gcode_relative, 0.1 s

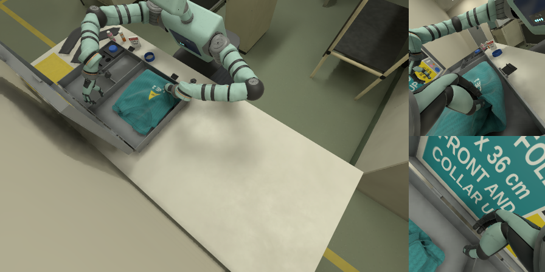R 699 -106 137, 0 0 -100, 100 0 0, 37, tips 12 15 104, 18 64 105, 3 64 105. L 419 123 70, -19 -23 -95, -22 96 -19, 0, tips 13 -36 102, 17 -49 105, 4 -48 104. Base. Camera 767 663 906, -28 -27 -92, -62 78 -4

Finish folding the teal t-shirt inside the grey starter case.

T1 G91 G1 X0.0 Y0.0 Z0.0 A0.0 B0.0 C0.0 S37.2
T2 G91 G1 X6.7 Y-0.2 Z-7.7 A0.5 B-0.9 C0.0 S0.0
